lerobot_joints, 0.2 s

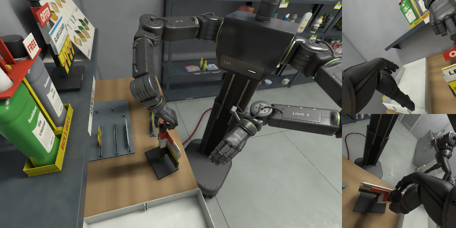R joints 95 29 -109 74 127 -77 -95, 531 -125 1123, 11 -13 -98, -65 74 -17, 37, tips 12 14 104, 20 64 106, 6 64 105, -8 34 55, -18 33 50. L joints 83 49 -110 128 2 -62 106, 511 95 1121, 40 -23 -89, -90 10 -43, 81, tips 13 10 103, 18 -89 104, 3 -90 105, -11 -90 102, -24 -88 86. Torso joints 906. Base. Camera 885 118 1609, -61 -37 -70, -58 81 7
{"right_j1.pos": 95.3, "right_j2.pos": 29.1, "right_j3.pos": -109.0, "right_j4.pos": 73.6, "right_j5.pos": 127.0, "right_j6.pos": -76.8, "right_j7.pos": -95.4, "right_grip.pos": 46, "right_thumb_x.pos": 12.4, "right_thumb_y.pos": 14.3, "right_thumb_z.pos": 104.5, "right_index_x.pos": 19.8, "right_index_y.pos": 63.7, "right_index_z.pos": 105.8, "right_middle_x.pos": 5.7, "right_middle_y.pos": 63.6, "right_middle_z.pos": 105.2, "right_ring_x.pos": -8.0, "right_ring_y.pos": 34.2, "right_ring_z.pos": 55.4, "right_little_x.pos": -17.8, "right_little_y.pos": 32.8, "right_little_z.pos": 49.9, "left_j1.pos": 83.1, "left_j2.pos": 49.5, "left_j3.pos": -110.1, "left_j4.pos": 127.8, "left_j5.pos": 1.9, "left_j6.pos": -62.0, "left_j7.pos": 106.4, "left_grip.pos": 100, "left_thumb_x.pos": 12.7, "left_thumb_y.pos": 10.4, "left_thumb_z.pos": 103.3, "left_index_x.pos": 17.7, "left_index_y.pos": -89.1, "left_index_z.pos": 104.2, "left_middle_x.pos": 3.3, "left_middle_y.pos": -89.6, "left_middle_z.pos": 105.2, "left_ring_x.pos": -10.5, "left_ring_y.pos": -90.1, "left_ring_z.pos": 102.1, "left_little_x.pos": -23.6, "left_little_y.pos": -87.9, "left_little_z.pos": 85.7, "t1.pos": 905.9, "forward.pos": 0.0, "left.pos": 0.0, "turn_left.pos": 0.0}

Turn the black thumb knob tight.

{"right_j1.pos": 96.7, "right_j2.pos": 29.0, "right_j3.pos": -111.2, "right_j4.pos": 74.1, "right_j5.pos": 128.6, "right_j6.pos": -75.8, "right_j7.pos": -96.0, "right_grip.pos": 33, "right_thumb_x.pos": 12.4, "right_thumb_y.pos": 19.3, "right_thumb_z.pos": 104.5, "right_index_x.pos": 19.8, "right_index_y.pos": 57.7, "right_index_z.pos": 105.8, "right_middle_x.pos": 5.7, "right_middle_y.pos": 58.6, "right_middle_z.pos": 105.2, "right_ring_x.pos": -8.0, "right_ring_y.pos": 34.2, "right_ring_z.pos": 55.5, "right_little_x.pos": -17.7, "right_little_y.pos": 32.9, "right_little_z.pos": 49.6, "left_j1.pos": 83.1, "left_j2.pos": 49.5, "left_j3.pos": -110.1, "left_j4.pos": 127.9, "left_j5.pos": 1.9, "left_j6.pos": -62.1, "left_j7.pos": 106.4, "left_grip.pos": 100, "left_thumb_x.pos": 12.6, "left_thumb_y.pos": 10.4, "left_thumb_z.pos": 103.3, "left_index_x.pos": 17.7, "left_index_y.pos": -89.0, "left_index_z.pos": 104.3, "left_middle_x.pos": 3.3, "left_middle_y.pos": -89.5, "left_middle_z.pos": 105.2, "left_ring_x.pos": -10.5, "left_ring_y.pos": -90.1, "left_ring_z.pos": 102.1, "left_little_x.pos": -23.6, "left_little_y.pos": -87.9, "left_little_z.pos": 85.7, "t1.pos": 905.7, "forward.pos": 0.1, "left.pos": 0.0, "turn_left.pos": 0.0}
